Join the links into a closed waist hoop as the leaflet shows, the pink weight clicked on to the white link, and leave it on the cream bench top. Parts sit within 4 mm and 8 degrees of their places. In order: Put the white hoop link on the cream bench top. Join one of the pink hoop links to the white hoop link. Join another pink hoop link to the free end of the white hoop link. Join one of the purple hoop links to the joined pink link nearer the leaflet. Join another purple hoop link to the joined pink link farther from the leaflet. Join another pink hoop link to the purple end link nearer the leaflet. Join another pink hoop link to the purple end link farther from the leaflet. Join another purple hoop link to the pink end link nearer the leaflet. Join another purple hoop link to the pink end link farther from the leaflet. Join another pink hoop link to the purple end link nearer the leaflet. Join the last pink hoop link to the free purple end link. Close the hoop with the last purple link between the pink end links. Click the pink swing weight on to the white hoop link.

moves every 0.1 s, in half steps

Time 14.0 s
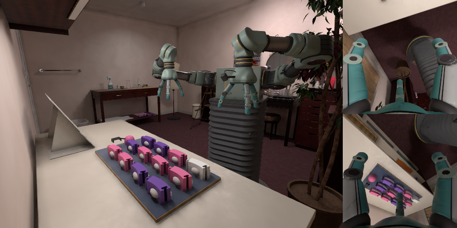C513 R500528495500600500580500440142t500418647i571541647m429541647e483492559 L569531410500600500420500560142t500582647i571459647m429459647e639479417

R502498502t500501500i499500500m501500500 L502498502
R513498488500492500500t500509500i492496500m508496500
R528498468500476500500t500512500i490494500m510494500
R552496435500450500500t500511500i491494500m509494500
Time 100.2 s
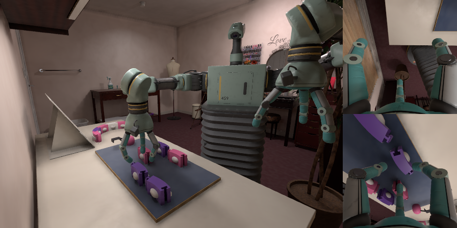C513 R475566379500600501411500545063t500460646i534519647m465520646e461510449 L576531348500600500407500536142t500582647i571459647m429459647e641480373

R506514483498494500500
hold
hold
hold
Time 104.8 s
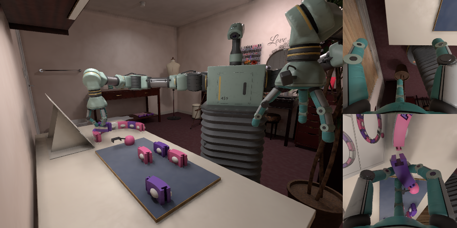C513 R407562465504600508595494531027t500481644i525514647m483505643e447509516 L575531349500600500407500536142t500582647i571459647m429459647e641480373

R487526522500512502500
hold
R502500502
hold
hold
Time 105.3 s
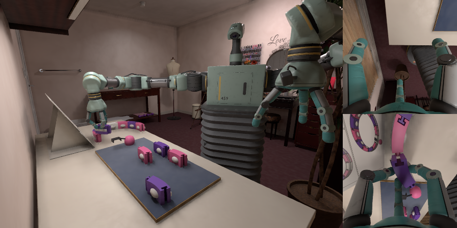C513 R406564466504600508596494528027t500481644i524515647m483505643e448510518 L576531349500600500407500536142t500582647i571459647m429459647e641480373

R502500500502506500500
R502504498502512500500
R504504498
hold
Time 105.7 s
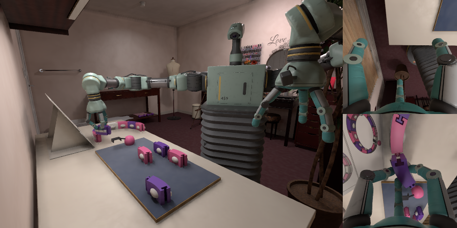C513 R406565466504600508597494523027t500481644i524515647m483505643e447510517 L575531349500600500407500536142t500582647i571459647m429459647e641480373

hold
R502496502
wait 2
R502500502
R502502502
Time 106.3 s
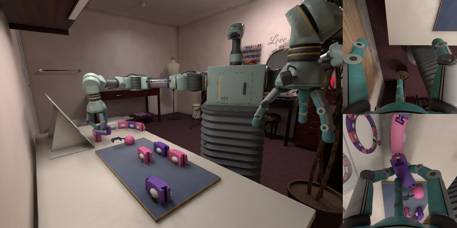C513 R406566466504600508597494523027t500481644i524515647m483505643e447510517 L575531349500600500407500536142t500582647i571459647m429459647e641480373

R502504502
R502506502
R502510502
R502512502t501507497i477487489m512503496
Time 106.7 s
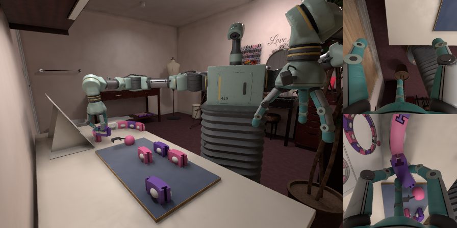C513 R406568466504600508597494523027t500481644i524515647m483505643e447511517 L575531349500600500407500536142t500582647i571459647m429459647e641480373

R502518502
R502524502
R502530502
R502534502
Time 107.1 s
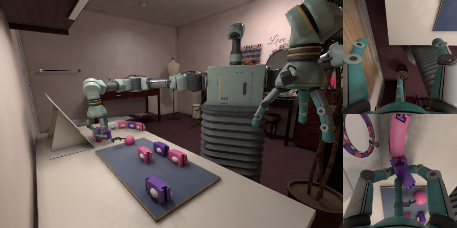C513 R406572466504600508597494523027t500481644i524515647m483505643e447512517 L575531349500600500407500536142t500582647i571459647m429459647e641480373

R504532501
R504528501
R502518500
R502512500
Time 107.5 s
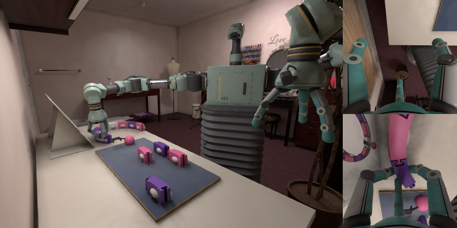C513 R406578466504600508597494523027t500481644i524515647m483505643e447513517 L575531349500600500407500536142t500582647i571459647m429459647e641480373

hold
Rt501506498
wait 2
Rt500503498i488493495m506500498
R502498502500502500500t500500499i500499500m500499500
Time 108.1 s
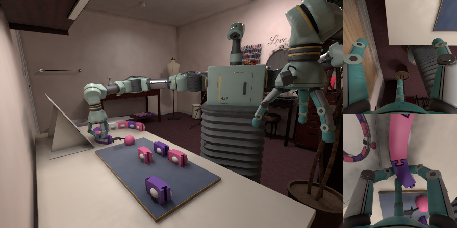C513 R406579466504600508597494523027t500481644i524516647m483505643e447513516 L576531349500600500407500536142t500582647i571459647m429459647e641480373

Rt500499500i501500500m499501500
R502496502t500497500i502501500m498502500
Rm498502500
hold
R502494502t500494501i503501499m494505501
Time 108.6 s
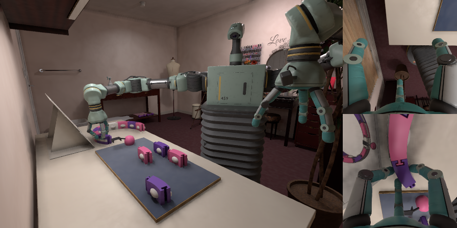C513 R406579466504600508597494522033t500478644i527517647m481506643e447513516 L575531349500600500407500536142t500582647i571459647m429459647e641480373

Rt500493502m494507503
R502490502t500488502i506502500m490509503
R504486501i503501500m492508502
R504472501t500490501i505502500m491507501
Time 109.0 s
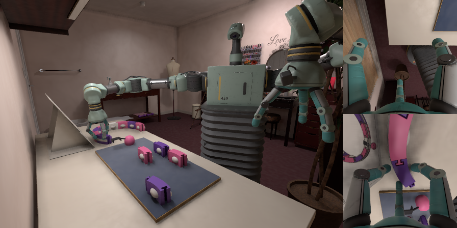C513 R406578466504600508597494522050t500467646i531518647m472514646e447513517 L575531349500600500407500536142t500582647i571459647m429459647e641480373

R504454500t500493501m494505501
R512440486500498500500
R532434464498496500500m498502500
R556442433498492502500t500499500
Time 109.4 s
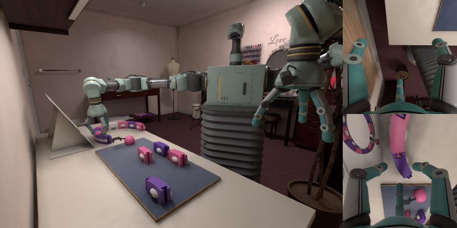C513 R408569464504600508597494523062t500461647i534520646m466519647e447511516 L575531349500600500407500536142t500582647i571459647m429459647e641480373

R579458404498490502500
R592476384498486502500
R601488375498484500500
R603494372498484500500
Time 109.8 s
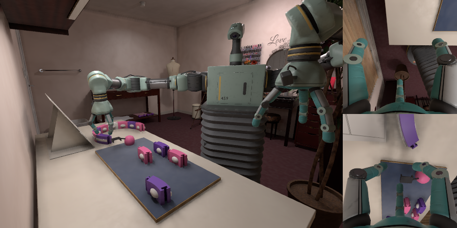C513 R422564445502600507595496531063t500460647i534520646m466520646e446512507 L576531349500600500407500536142t500582647i571459647m429459647e641480373

R603496374498482500500
R601498375496482500500
R601498375496482500500
R601496375496482500500
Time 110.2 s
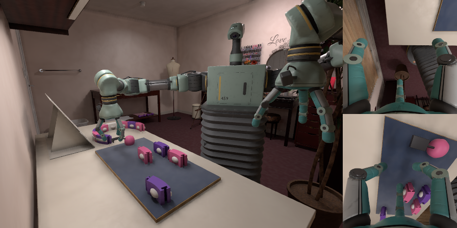C513 R440564423501600506591497541063t500460647i534520646m466520646e446515489 L575531349500600500407500536142t500582647i571459647m429459647e641480373

R603496374496480500500
R603496374496480500500
R601498375496482500500
R601496375496482500500
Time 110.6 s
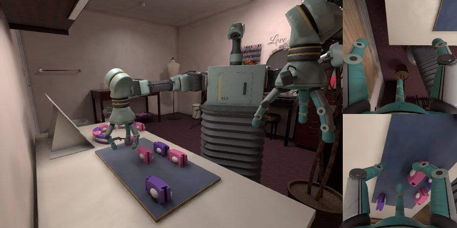C513 R456564403500600504586497550063t500460647i534520646m466520646e452516467 L576531349500600500407500536142t500582647i571459647m429459647e641480373

R601498375496482500500
R601498375496482500500
R601496375494482501500
R600498377496484500500
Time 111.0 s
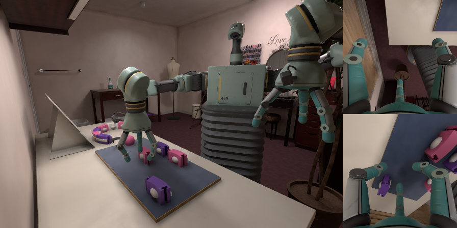C513 R473564380500600503581498559063t500460647i534520646m466520646e464515445 L576531349500600500407500536142t500582647i571459647m429459647e641480373

R596500383496486500500
R581508401496490500500
R558518430496492500500e575498434
R534520462
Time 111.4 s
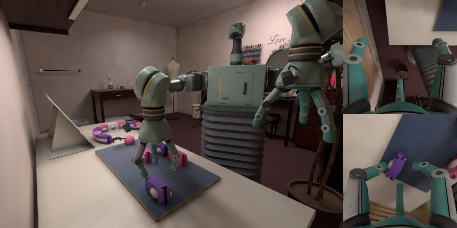C513 R490566359500600501575499566063t500460647i534520646m466520646e480514428 L576531348500600500407500536142t500582647i571459647m429459647e641480373

R514512486
hold
R500500502
hold
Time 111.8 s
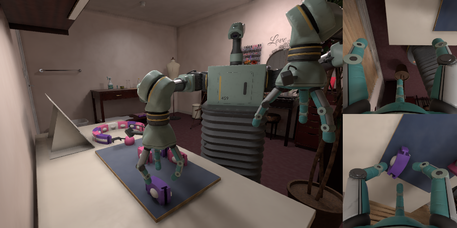C513 R492568357500600500574500567063t500460647i534520646m466520646e482514427 L576531349500600500407500536142t500582647i571459647m429459647e642479373

hold
R501512506
R501526508
R499536508
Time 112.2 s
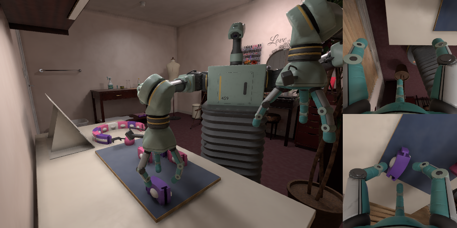C513 R492571357500600500575500567063t500460647i534520646m466520646e482516427 L576531348500600500407500536142t500582647i571459647m429459647e642480373

R501534506
R500524504
R502514504t500505500i497498500m503498500
Rt500512500i490494500m510494500
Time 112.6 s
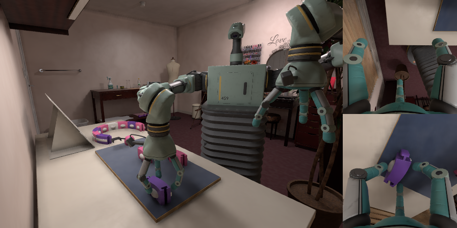C513 R492575357500600500575500567060t500463647i533519646m467519646e482519427 L576531348500600500407500536142t500582647i571459647m429459647e642480373

R500498502t500512500i490494500m510494500
Rt500513500i490494500m510494500
Rt500506500m504498500
Rt500503499i497498499m503498499
Rt500508496i490493495m510493495
